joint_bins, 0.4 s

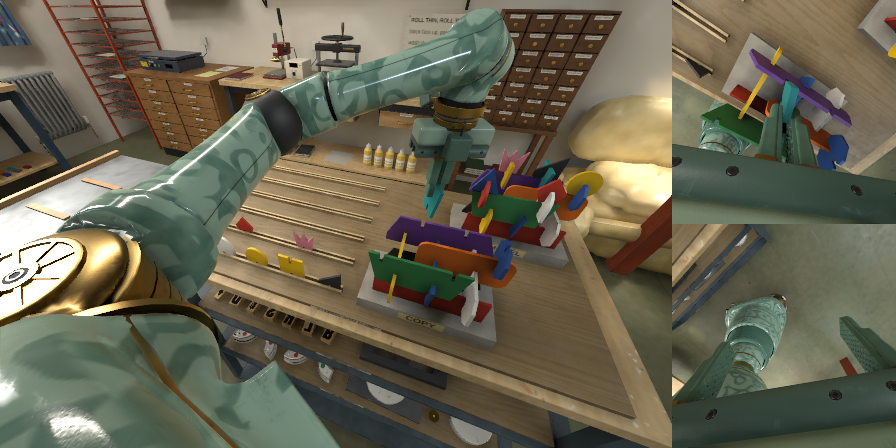R joints 150 63 -124 124 154 -112 91, 354 -289 293, 0 0 -100, 0 -100 0, 110. L joints 99 38 -75 86 144 -138 -33, 525 224 259, 0 0 -100, 72 -69 0, 6. Torso joints 357. Base. Head 46 41. Camera 118 61 522, 52 54 -66, 72 -69 0

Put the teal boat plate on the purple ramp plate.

129 127 128 128 129 127 129 255 129 82 134 79 116 124 63 0 127 128 128 128 128 128
